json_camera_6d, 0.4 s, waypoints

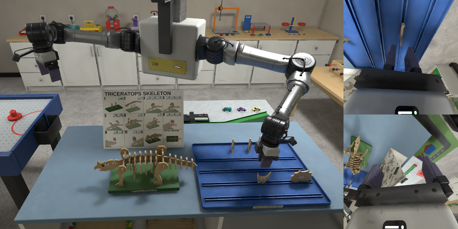R -516 -169 999, 0 85 53, -73 -37 58, 94. L 379 194 966, 0 84 54, -3 54 -84, 24. Base. Camera 813, 0 -84 -53
{"right": {"position": [-0.516, -0.169, 0.999], "rotation": [-0.688, 0.385, -0.615, -0.726, -0.367, 0.581], "gripper": 0.094}, "left": {"position": [0.379, 0.194, 0.966], "rotation": [1.000, 0.017, -0.020, -0.026, 0.536, -0.844], "gripper": 0.024}, "base": [0.000, 0.000, 0.000]}

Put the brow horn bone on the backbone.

{"right": {"position": [-0.516, -0.169, 0.999], "rotation": [-0.685, 0.390, -0.616, -0.729, -0.369, 0.577], "gripper": 0.094}, "left": {"position": [0.392, 0.221, 0.981], "rotation": [0.999, -0.020, 0.039, 0.043, 0.536, -0.843], "gripper": 0.024}, "base": [0.000, 0.000, 0.000]}
